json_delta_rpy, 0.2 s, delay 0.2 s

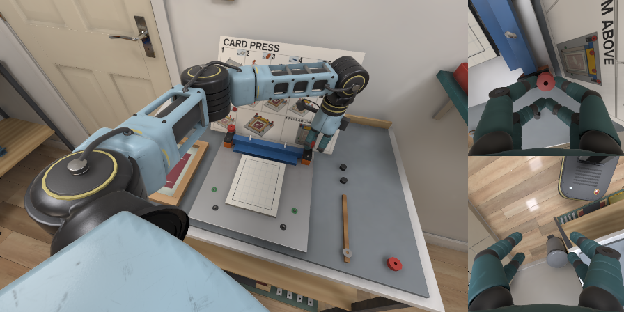R 336 -325 152, 0 0 -100, -13 99 1, 70, tips 19 -43 131, 19 43 131, -19 43 131, -19 -43 131. L 576 198 76, 0 0 -100, 99 17 0, 19, tips 19 17 130, 19 -18 131, -19 -5 126, -19 5 126. Base. Head 47 50. Camera 107 55 536, 44 47 -77, 73 -68 0

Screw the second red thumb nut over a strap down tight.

{"left": {"position": {"x": -6.6, "y": 4.5, "z": 0.0}, "rotation": {"roll": 0.0, "pitch": 0.0, "yaw": -24.2}, "grip": 0.03}}
